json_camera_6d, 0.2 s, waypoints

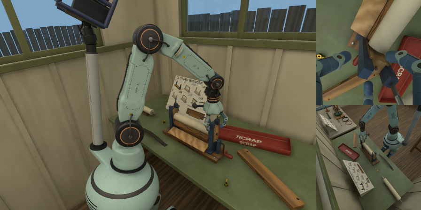R 287 104 926, 15 85 51, 73 -44 52, 65, tips 0 -41 147, 35 20 147, -36 20 146. Base. Camera 740, -8 -89 -45
{"arm": {"position": [0.287, 0.104, 0.926], "rotation": [-0.670, -0.292, 0.683, 0.727, -0.445, 0.523], "gripper": 0.065, "thumb": [0.000, -0.041, 0.147], "index": [0.035, 0.020, 0.147], "middle": [-0.036, 0.020, 0.146]}, "base": [0.000, 0.000, 0.000]}

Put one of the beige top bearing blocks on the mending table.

{"arm": {"position": [0.289, 0.119, 0.934], "rotation": [-0.669, -0.288, 0.685, 0.727, -0.448, 0.521], "gripper": 0.065, "thumb": [0.000, -0.040, 0.147], "index": [0.035, 0.020, 0.147], "middle": [-0.036, 0.021, 0.146]}, "base": [0.000, 0.000, 0.000]}
